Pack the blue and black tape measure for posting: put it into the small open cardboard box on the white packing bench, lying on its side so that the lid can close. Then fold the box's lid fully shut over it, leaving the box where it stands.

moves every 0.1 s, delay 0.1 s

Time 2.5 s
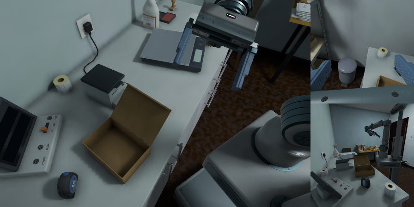C552 R524561313464545419407479530110e618513316

hold
R496502499500502500500
R490506497500504499500
R480512493500507498500
R470519490500512497500
R462525487499515496500
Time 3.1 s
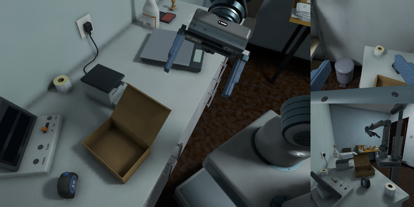C552 R516566310456546423410481540110e616512316

R459528486499517496500
R457530486499518496500
R458532486500518495500
R459533487500518495500
R460534487499518496500
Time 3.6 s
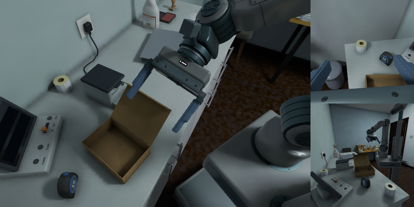C552 R494583303439550439425489566110e605512319

R460534487499518496500
R461535488500518496500
R462536488500518496500
R463536489500518496500
R464536490499518495500
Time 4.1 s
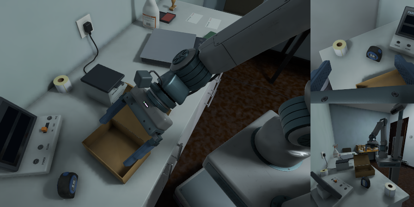C552 R474601296426555460450495586110e585513321

R467537490499517495500e456512486
R469537491500517496500e457514473
R468538490500517496500e458518462
R469538492500517496500e462522453
R473535494500515496500e470525444
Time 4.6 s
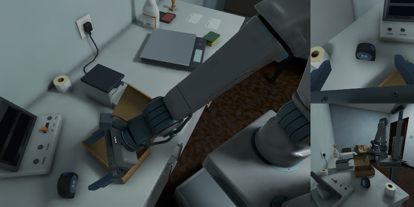C552 R458620292423561481475499597110e567519312

R478529495500513498500e478526443
R483521496500510499500e485523454
R488515498500508499500e491518468
R494507499
R498502500
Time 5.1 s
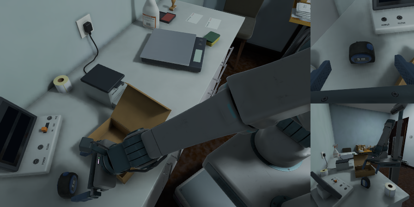C552 R449633290424565495494500600110e555531288

hold
hold
R498504500
R495509499
R489517498e487516485
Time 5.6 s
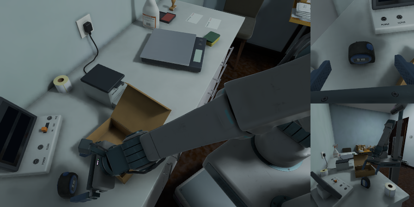C552 R448634290424564496494500600110e554533287

R485523497e483523478
R482526497e480528478
R480526498e480529481
R481522498e483527484
R484516499e487522488
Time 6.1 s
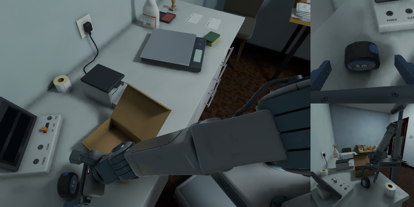C552 R438648288424565496494500600110e543547276

R490510499e492515492
R494505500e496509494
hold
R499500500
hold
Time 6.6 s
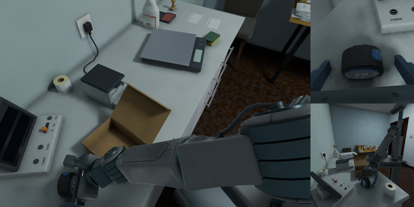C552 R435651288424564496494500600110e541552274

R500500500500500500460
R500500500500500500460
R500500500500500500460
R501499501500500500460
R501499500500500500460
R500499500500500500490
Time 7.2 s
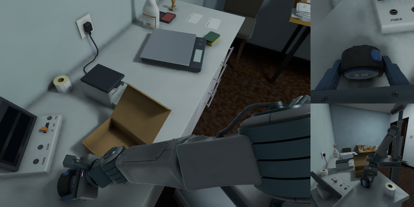C552 R435651288424564496494500600068e541552274

R500499500500500500490
R500499500500500500490
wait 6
R501499501
hold
hold
hold
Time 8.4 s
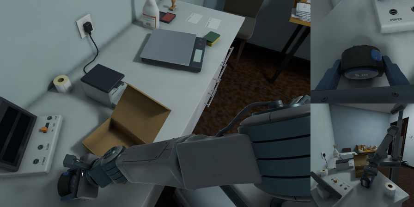C552 R435651288424565496494500600068e541552274

R501495500
R501491500499501498500
R502487501498503494500
R503484502497504490500
R503483503496504489500
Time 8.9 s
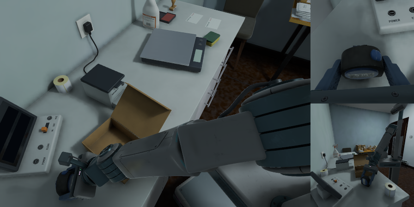C552 R436647288429571497498503600068e541544285

R503481503496504489500
R504482503496504488500e494487567
R507481504495505486500e495494560
R511483505494506484500e495500552
R513483507494506483500e496503546
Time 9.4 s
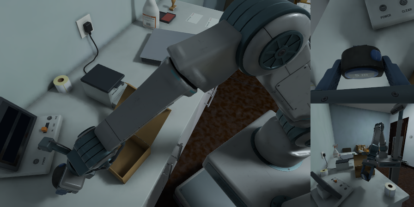C552 R439637290448585496509510599068e539538318

R516486508494506482500e495507540
R517489508494506482500e494509536
R518492509494506483500e493512533
R519494510494506483500e493514530
R520496510494506483500e492516528
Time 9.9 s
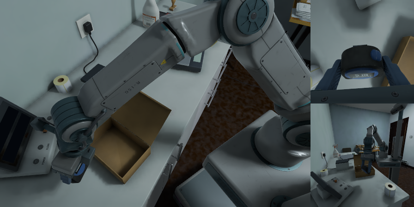C552 R447630295476597491524515596068e536543336

R521498510494506482500e491519527
R521501511495507482500e490521527
R521502511495507482500e490524526
R520503511494506482500e490526525
R520504510494506483500e491527524
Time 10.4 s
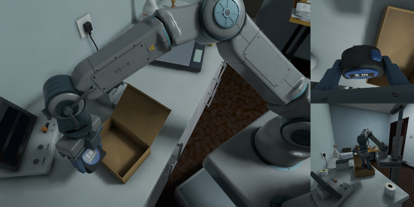C552 R458630302506598482540514591068e532554351

R520504511495507483500e492525521
R521504511495507482500e493526520
R520505510494506482500e494526518
R519506510494506483500e494528518
R519506510495506483500e496526516
